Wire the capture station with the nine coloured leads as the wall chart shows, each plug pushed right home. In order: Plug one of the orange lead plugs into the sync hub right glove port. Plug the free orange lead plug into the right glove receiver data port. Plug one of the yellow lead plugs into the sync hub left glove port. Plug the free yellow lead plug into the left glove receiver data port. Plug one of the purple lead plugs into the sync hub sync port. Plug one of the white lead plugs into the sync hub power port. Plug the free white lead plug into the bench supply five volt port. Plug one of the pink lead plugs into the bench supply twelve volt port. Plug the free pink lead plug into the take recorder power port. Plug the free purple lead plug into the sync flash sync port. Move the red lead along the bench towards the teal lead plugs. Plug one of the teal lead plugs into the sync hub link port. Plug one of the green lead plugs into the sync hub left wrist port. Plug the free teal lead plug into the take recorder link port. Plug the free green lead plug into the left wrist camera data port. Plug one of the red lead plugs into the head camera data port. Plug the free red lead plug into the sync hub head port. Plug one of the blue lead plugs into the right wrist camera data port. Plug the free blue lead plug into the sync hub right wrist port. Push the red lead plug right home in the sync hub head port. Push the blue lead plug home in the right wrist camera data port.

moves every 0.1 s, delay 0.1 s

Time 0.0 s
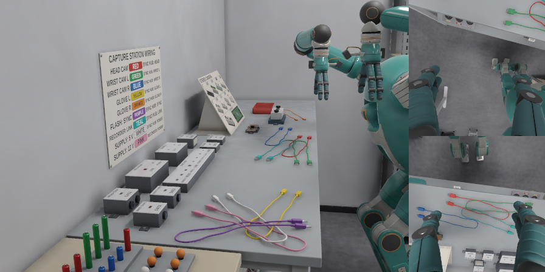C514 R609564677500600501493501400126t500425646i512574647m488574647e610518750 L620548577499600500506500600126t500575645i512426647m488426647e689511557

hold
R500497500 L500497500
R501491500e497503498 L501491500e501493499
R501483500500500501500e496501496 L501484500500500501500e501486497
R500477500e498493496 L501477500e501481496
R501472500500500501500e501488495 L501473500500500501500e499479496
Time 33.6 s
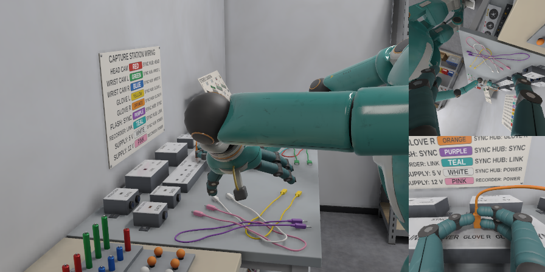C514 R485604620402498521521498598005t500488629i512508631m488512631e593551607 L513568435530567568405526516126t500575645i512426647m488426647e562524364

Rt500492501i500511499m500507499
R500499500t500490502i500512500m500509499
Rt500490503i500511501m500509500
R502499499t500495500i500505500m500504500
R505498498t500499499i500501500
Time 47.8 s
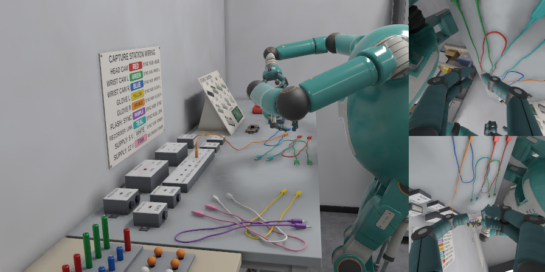C514 R570567721493567426592475468025t500478629i512520630m488521630e648517762 L571589644556567549418536545016t500517646i512484647m488484647e555549546

B504463500
B504463500
B503464499
B503465499
B503467500
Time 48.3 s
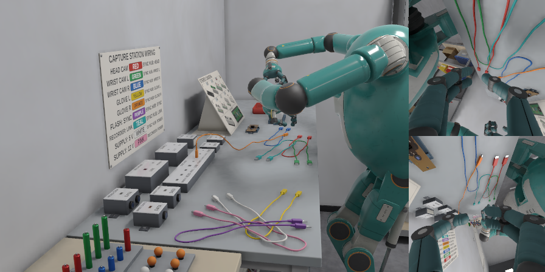C514 R574568742493567426591475468025t500478629i512520630m488521630e652517782 L574589665556567549418536545016t500517646i512484647m488484647e558549566

B504467500
B504468499
B503469499
B503470500
B503472500
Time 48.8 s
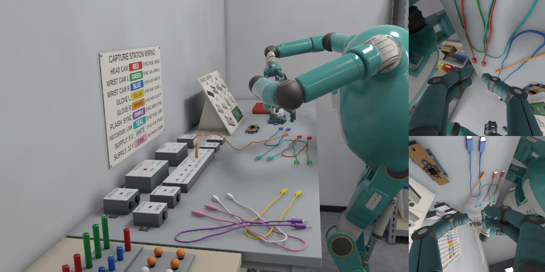C514 R576568760493567426591475468025t500478629i512520630m488521630e655517799 L577589682556567549418536545016t500517646i512484647m488484647e561549584

B502473499
B502474499
B503475500
B503477500
B502479500
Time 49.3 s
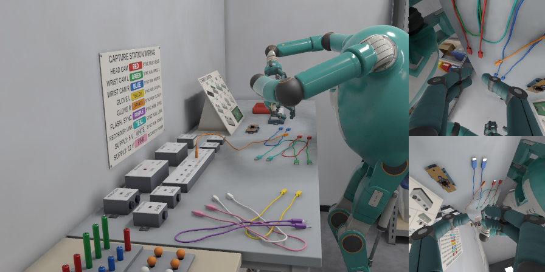C514 R579568775492567426591475468025t500478629i512520630m488521630e657517813 L579589698556567549418536545016t500517646i512484647m488484647e563549598

B502480500
B502481500
B501483499
B501485499
B502486500
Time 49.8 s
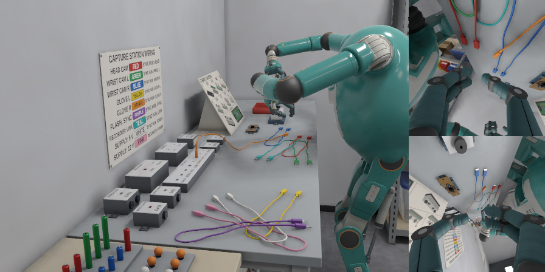C514 R581568785492567426591475468025t500478629i512520630m488521630e659517823 L581589708556567549418536545016t500517646i512484647m488484647e565549608

B502488500
B501489500
B501491500
B500493500
B500495500
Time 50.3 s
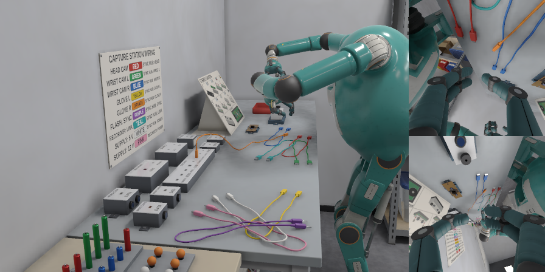C514 R582568791492567426591475468025t500478629i512520630m488521630e660517829 L582589714556567549418536545016t500517646i512484647m488484647e566549613

B500496500
hold
hold
hold
hold
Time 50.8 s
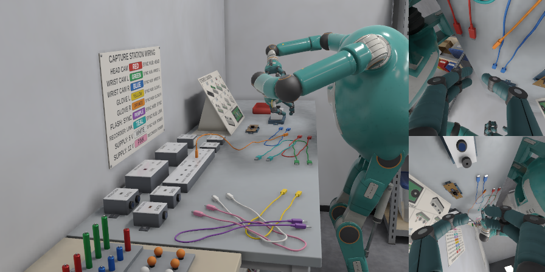C514 R582568792492567426591475468025t500478629i512520630m488521630e660517830 L582589715556567549418536545016t500517646i512484647m488484647e566549614

hold
hold
L500507502
L499515505500499500500
L498525508
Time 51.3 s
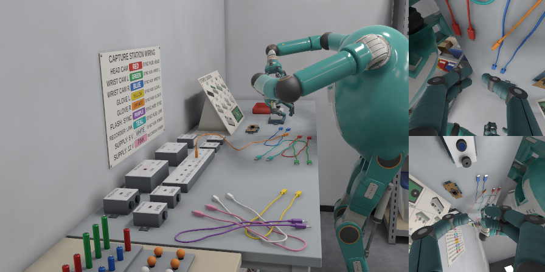C514 R582568792492567426591475468025t500478629i512520630m488521630e660517830 L582593716556567549418536545016t500517646i512484647m488484647e566551615

L497531509500499500500
L498528508500498500500
L499519506
L499509503
L500503501
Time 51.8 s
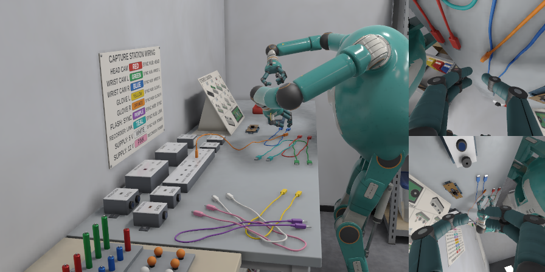C514 R582567792492567426591475468025t500478629i512520630m488521630e660517830 L581605719555567550417536543016t500517646i512484647m488484647e568557619

hold
hold
L501503502
L503507504
L506512505500499500500
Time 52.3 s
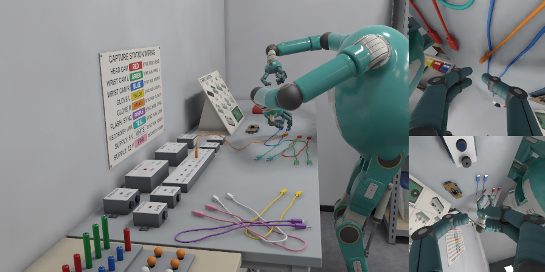C514 R582568792492567426591475468025t500478629i512520630m488521630e660517830 L582607720555567550417536543016t500517646i512484647m488484647e568558620

L506515506
L505514505500499500500
L502512502
L499509499
L497505497
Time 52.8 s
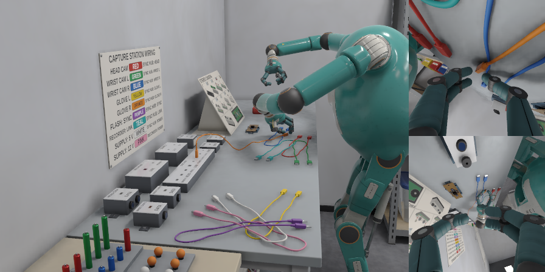C514 R582567792492567426591475468025t500478629i512520630m488521630e660517830 L583613722554567551417536542015t500516645i512484647m488484647e570561622

L493504494
L490504491
L491504490
L492504492t500504502
L496505495t500506502
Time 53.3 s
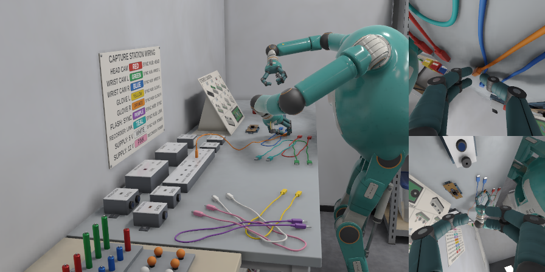C514 R582568792492567426591475468025t500478629i512520630m488521630e660517830 L580614719554567551417535542012t500513644i512484647m488484647e570561620

L499506497
Lt500508503
Lt500509503
Lt500510503
Lt500511504
Lt500503503i500504500m500504500
Lt500499502i500505500m500505500
Lt500498501i500505500m500505500
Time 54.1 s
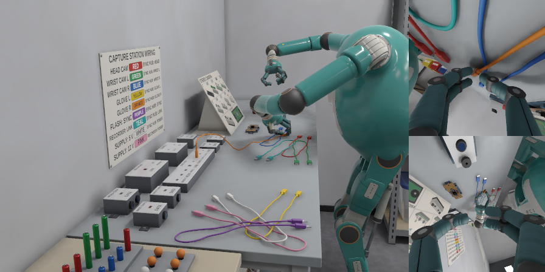C514 R582568792492567426591475468025t500478629i512520630m488521630e660517830 L579614719554567552416535542006t500511645i512487647m488487647e570561620

Lt500497501i500505500m500505500
Lt500497501i500502500m500505500
Lt500503501i500501500m500505500
Lm500505500
Lm500505500
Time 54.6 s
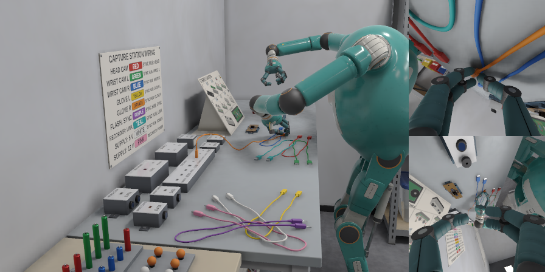C514 R582568792492567426591475468025t500478629i512520630m488521630e660517830 L579614718554567551416535542001t500509644i512488647m488493647e570561620

Lm500506500
Lt500501501i500502499m500501499
Lt500497499i500505498m500504498
Lt500493497i500508497m500507496
Lt500491496i500510496m500509496
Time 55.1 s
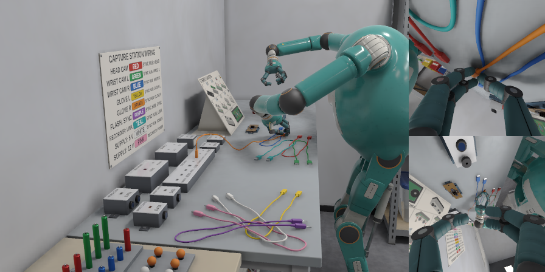C514 R582568792492567426591475468025t500478629i512520630m488521630e660517830 L580614718554567551417535542000t500509644i512489647m488495647e570561620

L501502498
L500497498
L499490498499499500500m500504498
L498482498499497501500t500494498i500508498m500503499
L495481495497493501500t500498500i500505499m500501500
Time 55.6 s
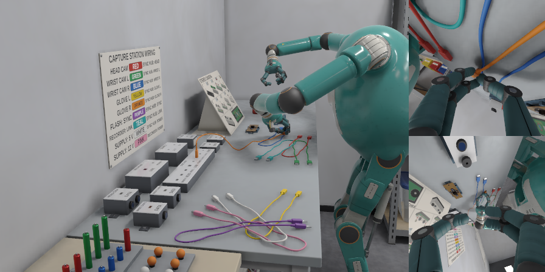C514 R582567792492567426591475468025t500478629i512520630m488521630e660517830 L579610718553568551415536540000t500508644i512489647m488500645e569559618

L492483492495488501500t500499500i500504499m500499500
L488487488492483501500t500498499
L485490486490479502500t500497499i500505498m500501500
L484492486489477502500
L484492486489476502500
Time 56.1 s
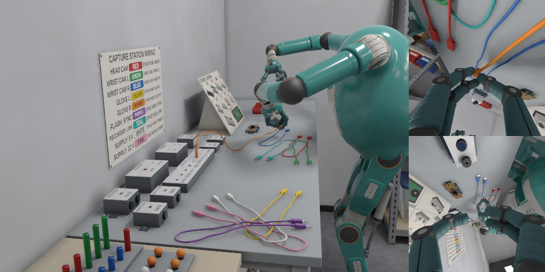C514 R582567792492567426591475468025t500478629i512520630m488521630e660517830 L572603711533577554407537504000t500509645i512489647m488498646e567548608

L483492486489476502500
L483492485489476502500t500496499i500506498m500502499
L483493485488476502500i500505498
L483493486488475502500
L483492487489475502500
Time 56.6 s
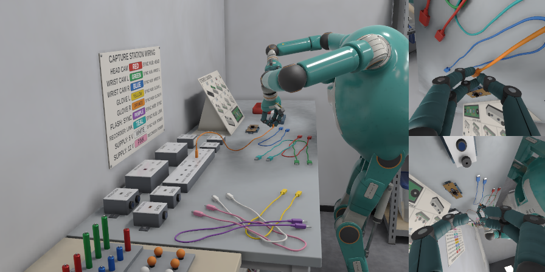C514 R582567792492567426591475468025t500478629i512520630m488521630e660517830 L562598702506589545416529454000t500508645i512489647m488499646e566537603

L483492487489476502500
L484493487490478502500
L486494489491481502500
L490495492493486502500
L493497495496491501500
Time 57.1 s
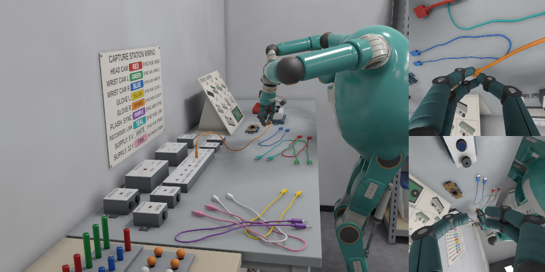C514 R582567792492567426591475468025t500478629i512520630m488521630e660517830 L554594695488595527440515422000t500508645i512489647m488499646e564532606

L497499498498496500500
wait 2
L500501500500500500500
hold
L500500499500499500500 B500500499
L500500497 B500500496
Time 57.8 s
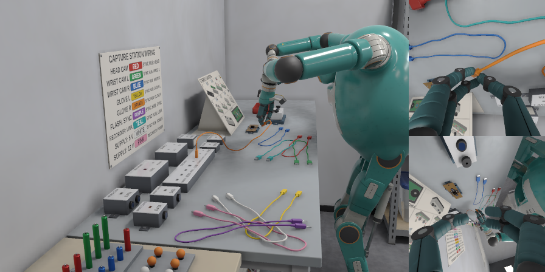C514 R582567792492567426591475468025t500478629i512520630m488521630e660517830 L553594695487596526442514420000t500508645i512489647m488499646e564532606

L500500494500499500500 B500500493
L500500493500498500500 B500500491
L499500491500497500500 B500500488
L499500489500497500500 B500500486
L499500488500497500500 B500500484
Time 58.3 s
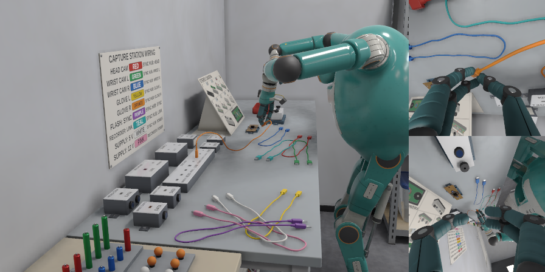C514 R586567795489567426590475464025t500478629i512520630m488521630e666517830 L554594695487596526442514420000t500508645i512489647m488499646e562531606

L499500486500496500500 B500500482
L499500485500496500500e504494487 B500500481
L499500484500496500500 B500500480
L499500484500496499500 B500500478
L499500483500495499500 B500500477
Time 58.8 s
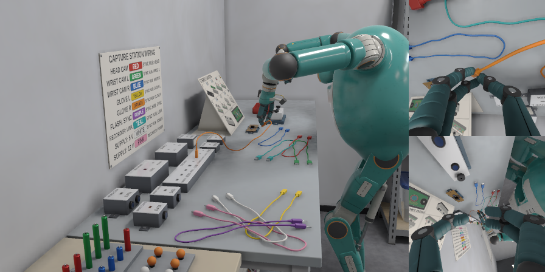C514 R595568800484567428587475457025t500478629i512520630m488521630e677517829 L554594694488596526442514420000t500508645i512489647m488499646e559529606

L499500483500495500500 B500500477
L499501483499496500500 B500500478
L499501483499496500500 B500500478
L499500483500495500500 B500500478
L499500484500495500500 B500500479
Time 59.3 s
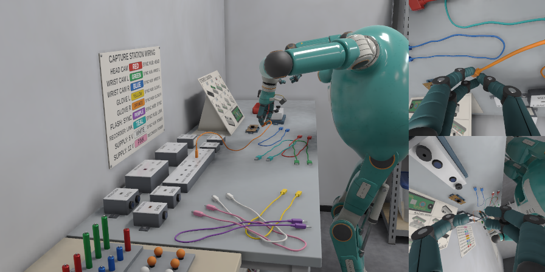C514 R605568806477567429582475449025t500478629i512520630m488521630e689517827 L553594694487596526443514419000t500508645i512489647m488499646e555527606

L499500486500496500500 B500500481
L499500487500497500500 B500500483
L499500488500497500500 B500500484
L500500490500497500500 B500500486
L500500492500498500500 B500500489
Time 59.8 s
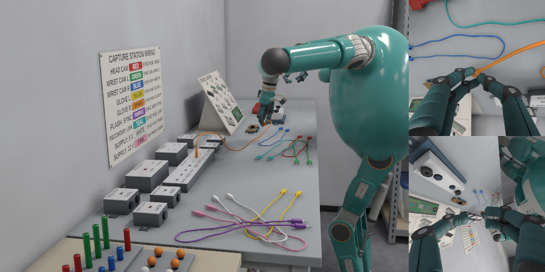C514 R613568810473567431579475444025t500478629i512520630m488521630e698517825 L554594694487596526442514419000t500508645i512489647m488499646e552525607

L500500494500499500500 B500500492
L499500495500499500500 B500500494
B500500496
hold
hold
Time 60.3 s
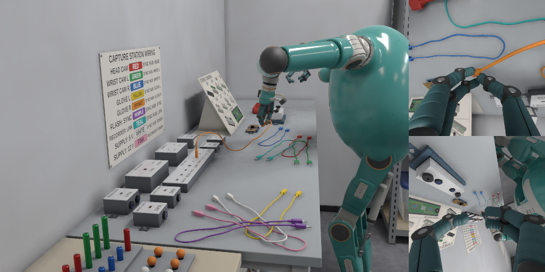C514 R615568810472567431578475443025t500478629i512520630m488521630e700517825 L554594694487596526442514420000t500508645i512489647m488499646e552524607

L492501491499496498500
L483503480497491497500
L475505470496486495500
L469506463495482493500
L465506460495481493500
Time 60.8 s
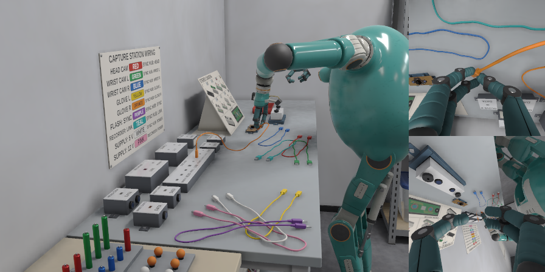C514 R615567810472567431578475443025t500478629i512520630m488521630e700517825 L544596681491598518460513409000t500508645i512489647m488499646e556520599

L465507459495481493500
L465507459495481493500
L465506459494481494500e507491491
L466506459494481494500e504493495
L465506460495481493500t500495498i500504499
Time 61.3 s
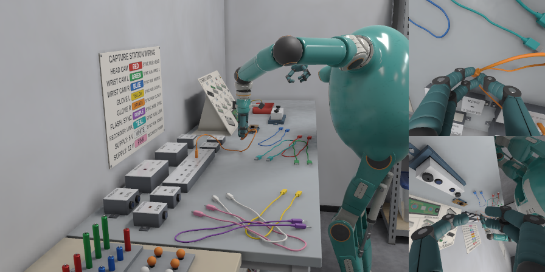C514 R615567810471567431578475443025t500478629i512520630m488521630e700517825 L526599657499600508497507400000t500508645i512489647m488499646e561515593

L466507461495482493500
L466505464495483494500
L472507475496488496500
L477506489498493498500i500506498
L481505499
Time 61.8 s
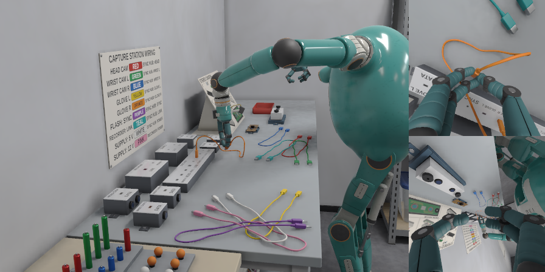C514 R615568810472567431578475443025t500478629i512520630m488521630e700517825 L509603640508600502525500403000t500508645i512489648m488499646e559519595

L484504503
L487503504t500497498i500507497
L490501504499500501500
L491500503
L491500503
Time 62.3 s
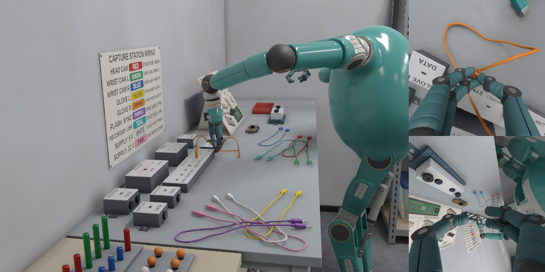C514 R615567810472567431578475443025t500478629i512520630m488521630e700517825 L503604642508600502525500403000t500508645i512490647m488499646e556523600

L492500502
L494500502
hold
hold
hold
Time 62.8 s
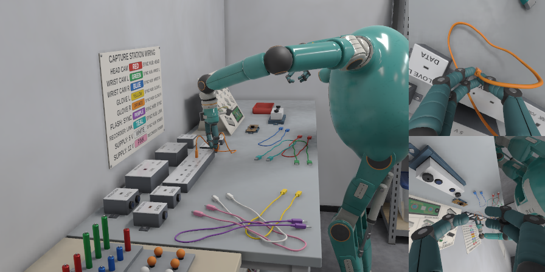C514 R615568810472567431578475443025t500478629i512520630m488521630e700517825 L501604642508600501525499403000t500509645i512490647m488499646e555524602

hold
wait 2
L503496499
L506491498500501500500t500492497i500509497m500505498
L509486497500503499500t500488495i500512495m500508496
L510484497499507499500t500487494i500513495m500509496
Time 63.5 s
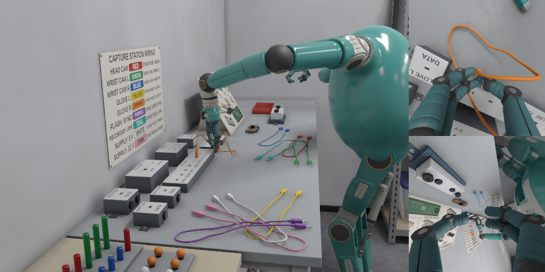C514 R615567810472567431578475443025t500478629i512520630m488521630e700517825 L503601642508600501523499403000t500508644i512490647m488500645e556521600

L509483498498515499500
L508484498498523498500
L507484498497526498500
L507484498497526498500
L507484498497526498500
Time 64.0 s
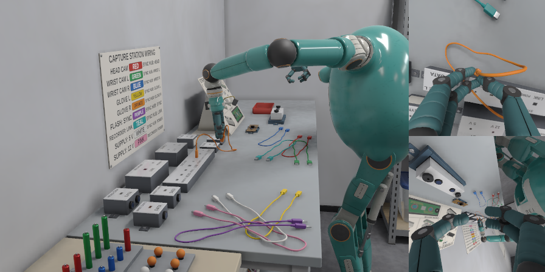C514 R615568810472567431578475443025t500478629i512520630m488521630e700517825 L507592641510599494487495401000t500507644i512490647m488501645e557517598

L507484498497525497500
L505486499497521498500
L503491499498515499500
L502496499499508499500
hold
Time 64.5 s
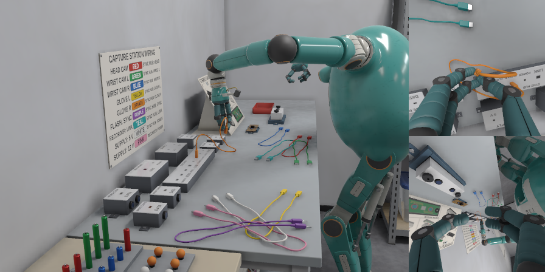C514 R615568810472567431578475443025t500478629i512520630m488521630e700517825 L510585640510599486451492413000t500507644i512490647m488501645e557515598

hold
hold
L501500499 B500500498
L502500495500499500500 B500500495
L502500492500498500500 B500500493
L503500489500498500500 B500500490
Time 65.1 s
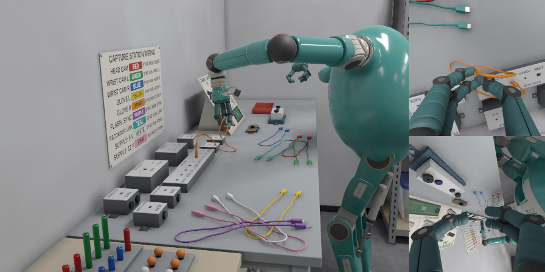C514 R616568811471567432578475442025t500478629i512520630m488521630e702517824 L511585640510598486450492414000t500507644i512490647m488501645e557514598

L504500486500498500500 B500500487
L505500484500497500500 B500500485
L505500482500496500500 B500500483
L506500480500496500500 B500500481
L507501478500496500500 B500500479
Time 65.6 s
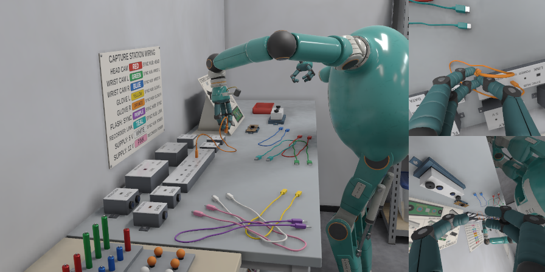C514 R623568813467567433574475438025t500478629i512520630m488521630e710517821 L510585640510598486450492414000t500507644i512490647m488501645e556510598

L507500477500496500500 B500500479
L507500477500496499500 B500500478
L507500477500495500500 B500500478
L507501477500495500500 B500500478
L507500478500496500500 B500500479
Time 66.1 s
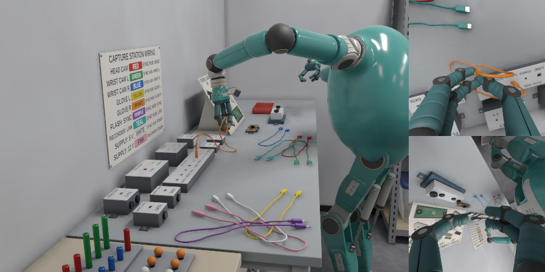C514 R633568816462567436569475432025t500478629i512520630m488521630e721517817 L511585640509599486450492414000t500507644i512490647m488501645e556505600

L506500479500496500500 B500500479
L506500480500496499500 B500500481
L505500483500497499500 B500500483
L504500485500497500500 B500500485
L503500487 B500500487
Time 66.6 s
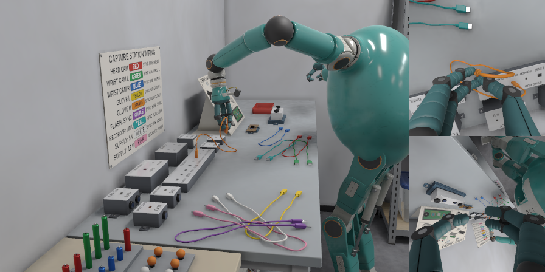C514 R642568818457567439564475427025t500478629i512520630m488521630e730517812 L510585641510598486450493414000t500507644i512490647m488501645e555499603

L503500490500498500500 B500500490
L502500493 B500500493
L501501496 B500500496
L501500498
hold
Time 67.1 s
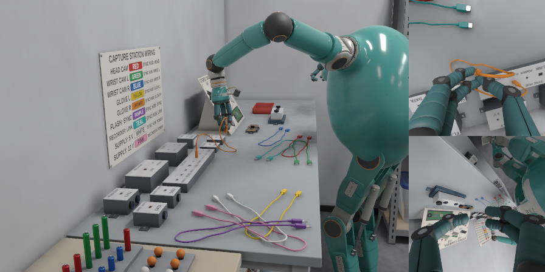C514 R646568818455567441562475425025t500478629i512520630m488521630e733517811 L510585641510599486449493414000t500507644i512490647m488501645e555497605

hold
L500500506500502500500
L500500515499505500500
L500500528499510499500
L500500539498514499500
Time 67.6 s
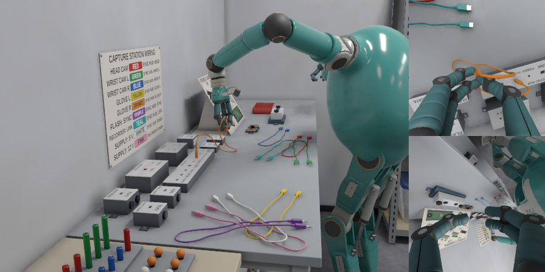C514 R646567818455567441562475425025t500478629i512520630m488521630e733517811 L510585645509598484445492417000t500507644i512490647m488501645e552500607

L499500547498517499500
L499500552498518499500
L500500554498519499500
L501500553498519499500
L500500553498519499500
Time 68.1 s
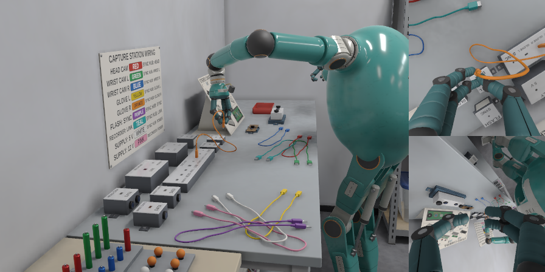C514 R646568818455567441562475425025t500478629i512520630m488521630e733517811 L509586673506597478420492440000t500507644i512490647m488501645e539515624

L500500553498519499500
L500502549498517500500
L499506544498515500500
L497512533499512499500
L495518521499508500500
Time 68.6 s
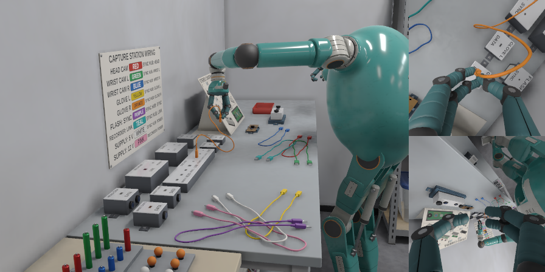C514 R646568818455567441562475425025t500478629i512520630m488521630e733517811 L507588699501596473405492469000t500507644i512490647m488501645e533524648

L494521511
L494521505
L495517501501500500500
L498511501
L499505500
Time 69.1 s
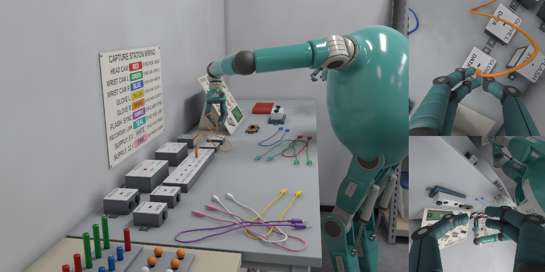C514 R646567818455567441562475425025t500478629i512520630m488521630e733517811 L504598703500596473404492474000t500507644i512490647m488501645e533529652

hold
hold
hold
L498501498497497500500
L497503496493495501500
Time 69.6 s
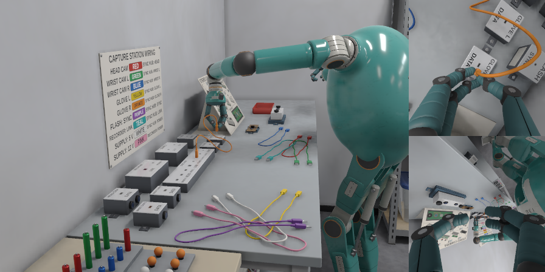C514 R646567818455567441562475425025t500478629i512520630m488521630e733517811 L504599702500595470405491471000t500507644i512490647m488501645e533530653

L496505495492494501500
L496506495492494501500
L498507497495496500500
L499508499
L500507500
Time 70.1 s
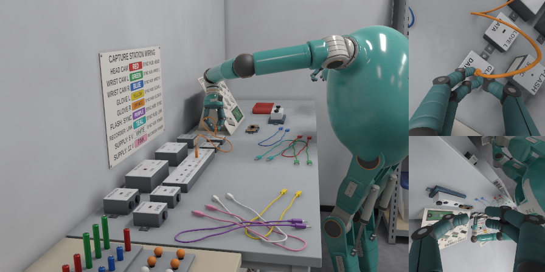C514 R646568818455567441562475425025t500478629i512520630m488521630e733517811 L502602700503592461407488465000t500507644i512490647m488501645e533532659

L500506500
L500505500
L500504500t500486493i500514493m500509495
Lt500483491i500517492m500511494
L500503499t500481489i500519491m500513492
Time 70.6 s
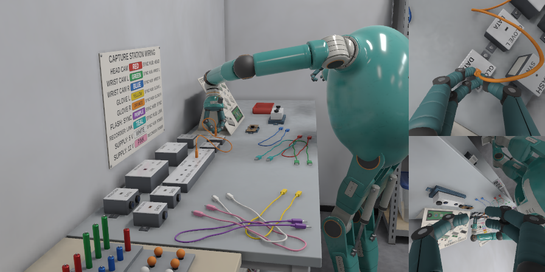C514 R646568818455567441562475425025t500478629i512520630m488521630e733517811 L503604701503592461407488465000t500507644i512490647m488501645e534533659

L500503499t500478487i500521490m500515491
Lt500476486i500523489m500516490
Lt500472481i500527485m500520487
L499503498t500471480i500529484m500521486
hold
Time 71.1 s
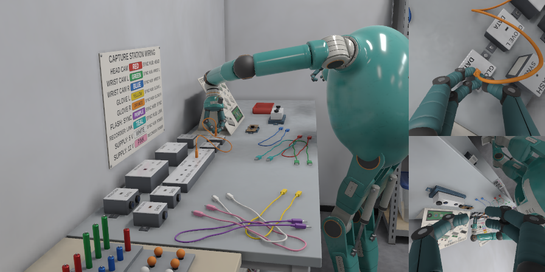C514 R646568818455567441562475425025t500478629i512520630m488521630e733517811 L503604701503592461407488465000t500505643i512490647m488503644e534533659

L500505498
L500506497
L499508497
L499511497
L499513497
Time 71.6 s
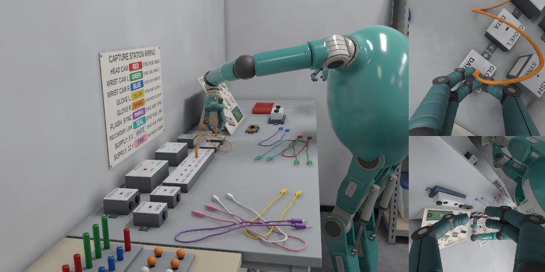C514 R647568819455567441562475425025t500478629i512520630m488521630e733517811 L503605701502592462407488465000t500504642i512489647m488505643e534533659

L499514496
L499512496
L499510497t500476484i500533482m500517489
hold
hold
